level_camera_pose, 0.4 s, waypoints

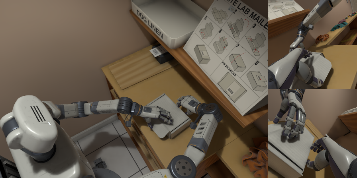R 193 1012 573, -10 96 27, -65 -27 71, 41, tips 14 19 124, 21 76 125, 4 75 126, -13 75 122, -27 77 109. L 61 1017 491, 45 88 -18, -89 46 1, 96, tips 19 8 123, 22 -106 124, 3 -106 126, -12 -107 122, -28 -105 102. Base. Camera 1894, -6 81 58, 100 8 0
R548753393490596527435473571041t500500500i500500500m500500500r500500500l500500500 L515754373545588482411546501096t500500500i500500500m500500500r500500500l500500500 B500500500

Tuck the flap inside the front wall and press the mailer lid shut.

R548754393491596526435474571041t500501500i501499500m500499500r500499500 L515758373557580482419558501096t497499500m500501500r500501500l500501501
